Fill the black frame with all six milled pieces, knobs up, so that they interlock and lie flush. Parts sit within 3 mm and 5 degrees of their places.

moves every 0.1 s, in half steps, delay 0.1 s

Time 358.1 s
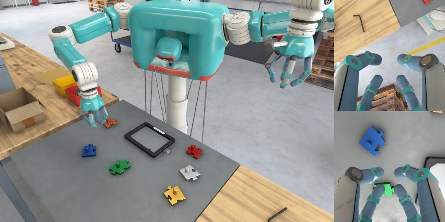C534 R428633423501600501600499509025t500480623i519500623m500519623r481500623e389567483 L580566386500600501410500543035t500524623i524500623m500476623r476500623e633532431

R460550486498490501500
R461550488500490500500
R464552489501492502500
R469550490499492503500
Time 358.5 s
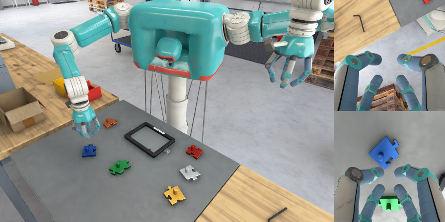C534 R419644420501600500599499517026t500480623i519500623m500519623r481500623e390572484 L580566386500600501410500543035t500524623i524500623m500476623r476500623e633532431

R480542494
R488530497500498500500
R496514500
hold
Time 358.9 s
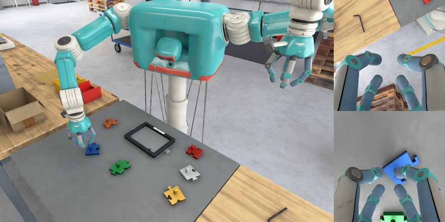C534 R414654418500600500598500521026t500480623i519500623m500519623r481500623e393577483 L580566386500600501410500543035t500524623i524500623m500476623r476500623e633532431

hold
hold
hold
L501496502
